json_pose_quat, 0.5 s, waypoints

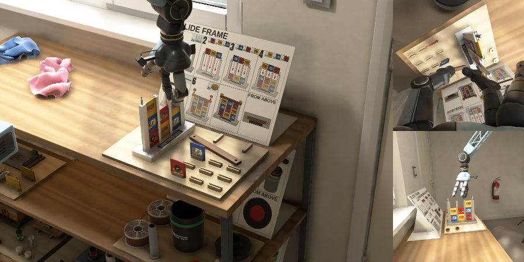R 553 -338 207, 5 8 -100, 57 82 9, 15, tips 0 -20 176, 30 124 157, 0 18 178, -30 124 157. Camera -780 -1179 1075, 73 42 -53, 48 -88 -3
{"arm": {"position": [0.553, -0.338, 0.207], "rotation": [0.012, 0.299, 0.953, 0.043], "gripper": 0.015, "thumb": [0.000, -0.020, 0.176], "index": [0.030, 0.124, 0.157], "middle": [0.000, 0.018, 0.178], "ring": [-0.030, 0.124, 0.157]}}

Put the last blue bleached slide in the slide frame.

{"arm": {"position": [0.560, -0.391, 0.151], "rotation": [0.029, 0.589, 0.807, 0.035], "thumb": [0.000, -0.021, 0.176], "index": [0.030, 0.124, 0.158], "middle": [0.000, 0.019, 0.178]}}
